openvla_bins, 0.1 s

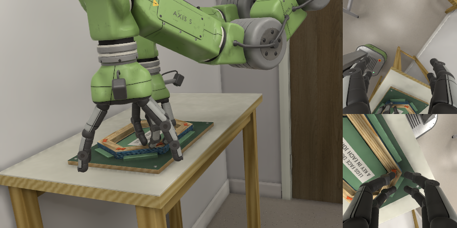R -38 56 880, 10 96 25, 56 16 -81, 17, tips 18 -16 147, 18 17 147, -18 16 147, -18 -16 146. L -65 65 626, 9 96 25, -99 11 -5, 126, tips 19 74 146, 18 -74 146, -18 -74 146, -18 74 146. Base. Camera 326, -9 -96 -25

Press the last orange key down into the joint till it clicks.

128 129 128 128 128 128 36 128 128 128 128 128 128 128 128 128 128 128 128 128 128 128 128 128 128 255 128 128 128 128 128 128 128 128 128 128 128 128 128 128 128
